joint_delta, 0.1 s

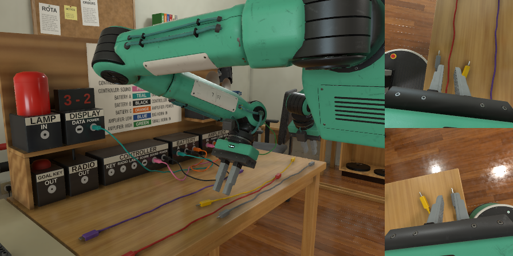R joints 88 67 -125 136 -126 95 -12, 339 -398 58, -2 -50 -87, -100 3 0, 22. L joints 86 15 -119 122 -100 97 20, 352 120 58, 2 52 -85, 100 -3 0, 21. Torso joints 659. Base. Camera -100 724 359, 66 -72 -19, -74 -68 0

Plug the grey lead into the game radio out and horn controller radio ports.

R480491494495482491515500 L483507483513482493525500
